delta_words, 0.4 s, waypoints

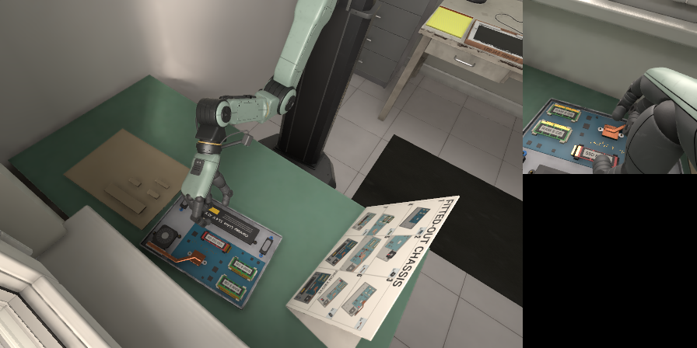R -67 709 354, 29 90 -31, -56 -11 -82, 35, tips 21 19 135, 21 93 136, 8 53 89, -13 48 80. Base. Camera 836, 6 82 56, 100 -7 0

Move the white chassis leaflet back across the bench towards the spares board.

R up 97 tipaway 0 open 1t500500500i500500500m500500500r500500500 B500500500
